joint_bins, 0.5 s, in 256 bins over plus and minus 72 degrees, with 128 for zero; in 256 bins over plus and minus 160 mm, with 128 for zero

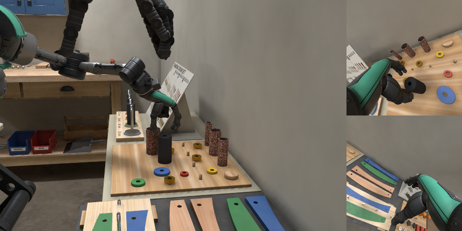R joints 108 88 -66 113 -91 91 -155, 417 -384 414, 0 0 -100, 100 0 0, 96, tips 15 -12 123, 21 106 124, 4 106 125, -13 107 122, -28 104 102. L joints 63 46 -68 107 32 -90 82, 537 197 115, 1 1 -100, -88 -47 -1, 58, tips 15 -10 125, 24 -83 125, 6 -83 125, -10 -40 66, -21 -39 59. Torso joints 288. Base. Camera 439 -808 445, 12 95 -27, 99 -12 1

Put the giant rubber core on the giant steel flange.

128 128 128 128 128 128 128 255 128 128 128 128 128 128 128 128 128 128 128 128 128 128 128 123 127 125 124 123 135 129 122 128 122 128 128 134 128 128 133 128 128 128 129 128 128 128 128 128 128 128
